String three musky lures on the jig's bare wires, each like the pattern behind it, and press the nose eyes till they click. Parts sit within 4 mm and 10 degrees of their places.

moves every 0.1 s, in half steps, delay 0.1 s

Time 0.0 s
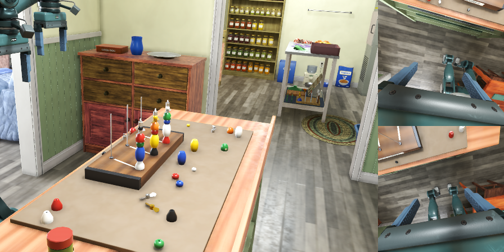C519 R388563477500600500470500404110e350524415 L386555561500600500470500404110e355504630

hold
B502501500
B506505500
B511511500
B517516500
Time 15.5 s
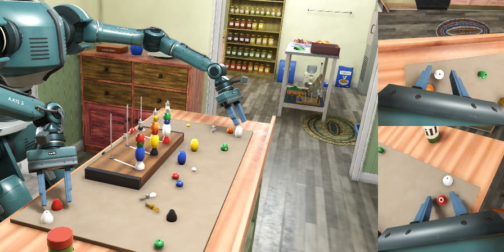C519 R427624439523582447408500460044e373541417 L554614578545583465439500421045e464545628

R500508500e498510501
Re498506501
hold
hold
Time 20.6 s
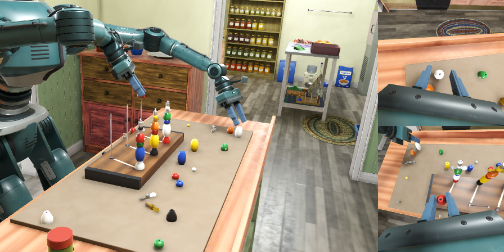C519 R465583549558582503505500400024e432524474 L554614578545583465439500421045e464545628

hold
hold
hold
R500514500 L500510500
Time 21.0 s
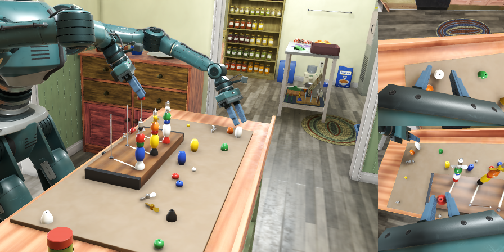C519 R465584549558582503505500400024e432525474 L554614578545583465439500421045e464545628

R502530499 L500524500
R502546499 L499534498
R499558498 L499536498
R498564501e505532509 L500530500
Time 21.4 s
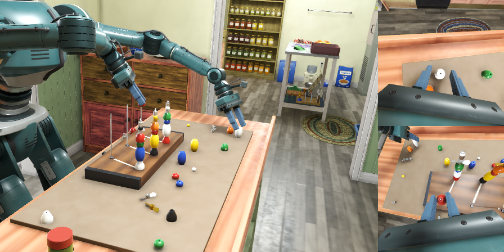C519 R465591549558582503505500400024e433528475 L553619578544583465439500421045e464548627

R500564500e504532505 L500524500
R500564500e504536505 L500514500
R500562500e504534507 L500510500500500500460
R500556500 L500504500500500500460e503496495
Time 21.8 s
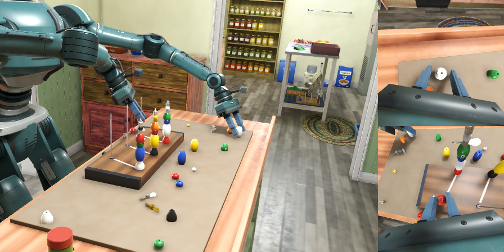C519 R465605549558582503505500400024e434536477 L553624577544583465439500421045e464551625

R500546500 L500502500500500500460e501496498
R500532500 L502496499500500500466
R498520501500500500519
R500508500
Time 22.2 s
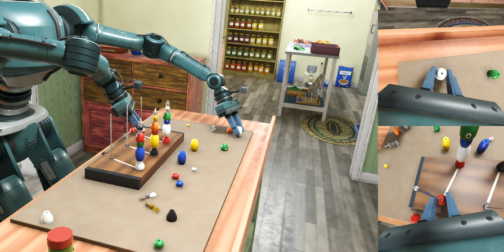C519 R465615549558582503505499400026e434542478 L554624578544583465439500421025e465551624

hold
hold
R500500500
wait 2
R500480500 L493484498500502500500
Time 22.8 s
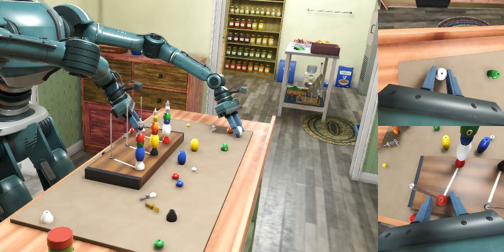C519 R465615549558582503505499400043e434542478 L553624578544583465439500421025e465551624

R500456500 L480464496502504499500
R498426499 L457444488502508499500
R494404495 L429438480500512500500
R493396490e491434478 L413438476498516501500e471442563
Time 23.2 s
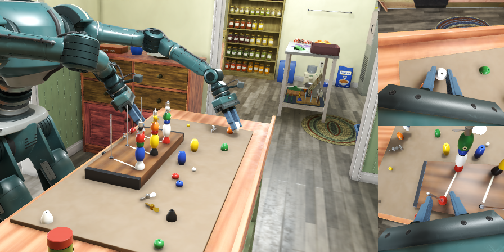C519 R465606549558582503505500400043e434538477 L549617576544583465436501423025e463544631

R488398483500502500500e487432472 L408444473498520501500
R481408464500508500500e482442468 L406448472501524502500
R475424445500514500500e477452457 L405450470501524502500
R476448420500520500500 L407450470501526502500
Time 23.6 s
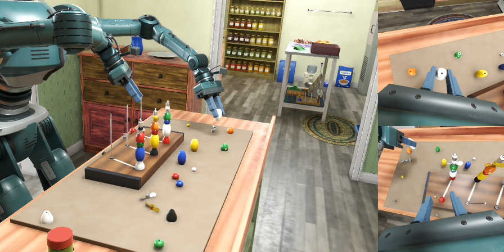C519 R462584545558582501503500400043e431524470 L529604571539582459426501433025e457533644

R481470401500524500500 L409446469500528500500
R486488393500528500500 L409446467500526500500
R488498391500530500500e455496426 L408448465501526502500
R487506389499530502500e451502427 L408448465501526502500
